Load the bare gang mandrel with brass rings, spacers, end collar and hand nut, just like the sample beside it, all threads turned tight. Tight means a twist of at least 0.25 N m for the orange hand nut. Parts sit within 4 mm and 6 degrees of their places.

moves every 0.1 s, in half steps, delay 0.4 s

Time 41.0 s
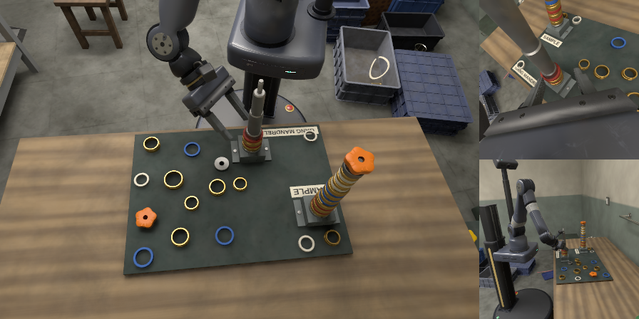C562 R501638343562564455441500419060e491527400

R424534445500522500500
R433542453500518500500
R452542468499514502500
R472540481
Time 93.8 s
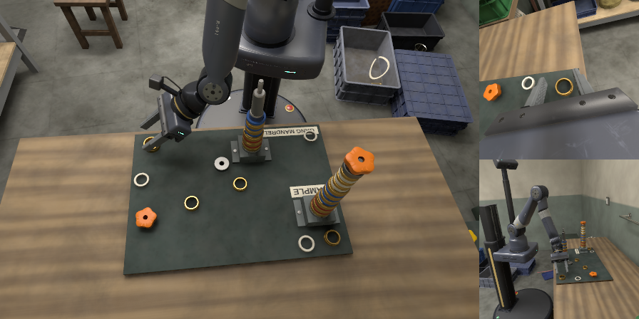C562 R448655348426564483477500597054e502536380

R502538504
R501534503
R501524503
R501512503
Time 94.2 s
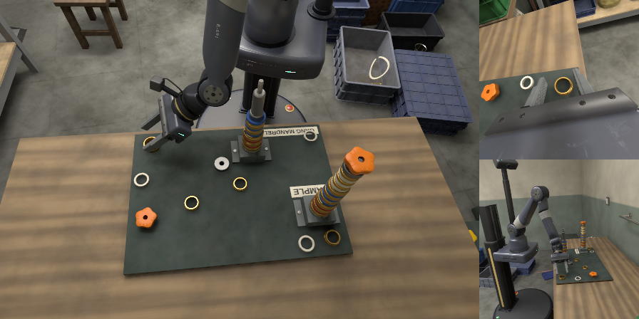C562 R448658348426565483477500597054e501538378

R500504500
hold
hold
R501500503498500499476
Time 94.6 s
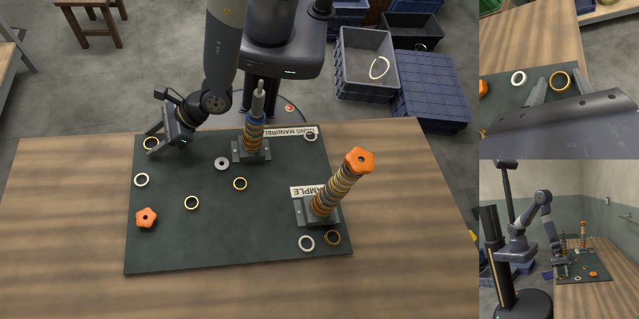C562 R448664348425564483477500597054e499543374

hold
hold
hold
hold
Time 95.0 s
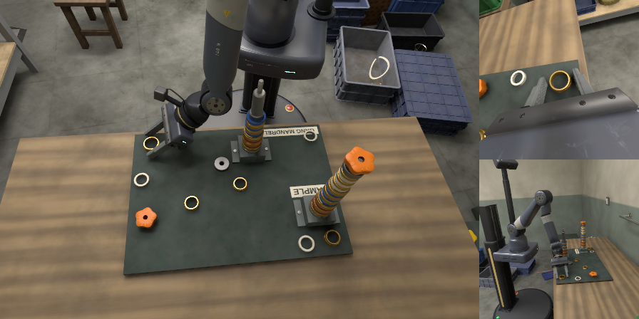C562 R448664348425564483477500597054e499543374

hold
R501490503
R502476504500498500500
R507452507
R514430512500496500500
R528414519500492500500
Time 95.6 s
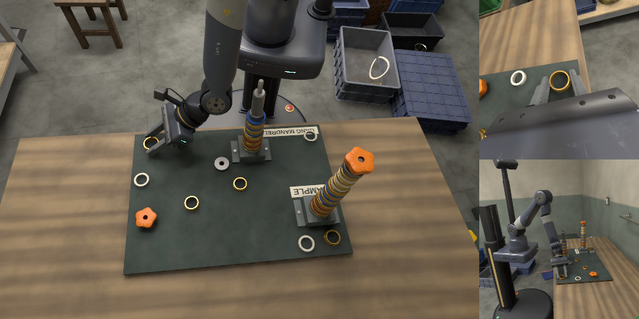C562 R448664348426565483477500597041e499542375

R540410524500490500500
R548414525501488503500
R554418523502488501500
R561418521500488500500
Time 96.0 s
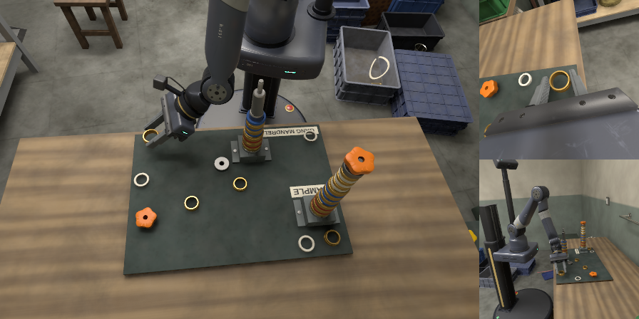C562 R451652350426565480474500597041e505530386

R564420518500486500500
R566422517500486500500
R566424512500488500500
R570426510500488500500
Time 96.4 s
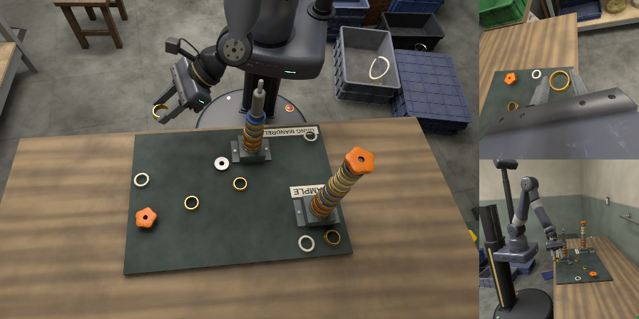C562 R462633355428564474466500594041e517517406

R572428507501486498500
R574428501501486498500
R576430497500488500500
R579436489500488500500
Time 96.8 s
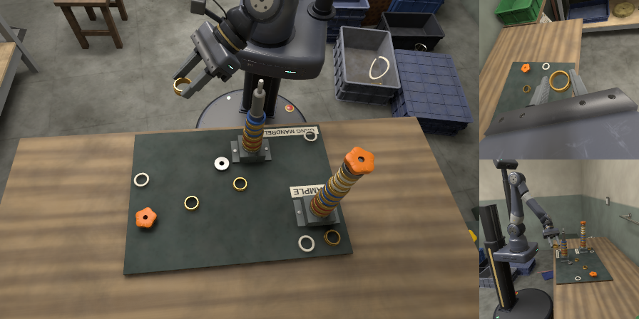C562 R477616358431564466456500590041e526511431

R581442479501486498500
R583452464501488498500
R577468455500490500500
R558490452
